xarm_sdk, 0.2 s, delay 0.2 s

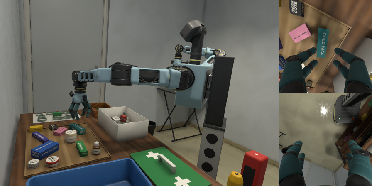R 264 -394 328, 0 0 -100, 0 100 0, 112, tips 19 -66 131, 19 66 131, -19 66 131, -19 -66 131. L 560 375 100, -3 -1 -100, -13 -99 1, 44, tips 19 30 131, 19 -30 131, -19 -30 131, -19 30 131. Base. Camera -146 1064 439, 44 -88 -19, -88 -47 8
right.set_servo_cartesian([263.7, -394.1, 327.9, 180.0, -0.1, -180.0])
right.set_gripper_position(850)
right.move_thumb(18.6, -65.8, 131.2)
right.move_index(18.6, 65.7, 131.2)
right.move_middle(-18.6, 65.7, 131.2)
right.move_ring(-18.6, -65.7, 131.2)
left.set_servo_cartesian([560.3, 375.0, 99.5, 179.2, 1.4, -7.2])
left.set_gripper_position(332)
left.move_thumb(18.6, 29.7, 130.7)
left.move_index(18.6, -30.1, 131.1)
left.move_middle(-18.6, -29.8, 131.2)
left.move_ring(-18.6, 29.9, 131.2)
base.move(0.0, 0.0, 0.0)

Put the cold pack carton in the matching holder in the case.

right.set_servo_cartesian([263.4, -394.1, 327.9, 180.0, -0.1, -180.0])
left.set_servo_cartesian([574.4, 386.5, 63.0, 179.7, 0.1, -13.7])
left.set_gripper_position(333)
left.move_thumb(18.6, 29.8, 130.7)
left.move_index(18.6, -29.8, 131.6)
left.move_middle(-18.6, -30.1, 131.2)
left.move_ring(-18.6, 30.1, 131.4)
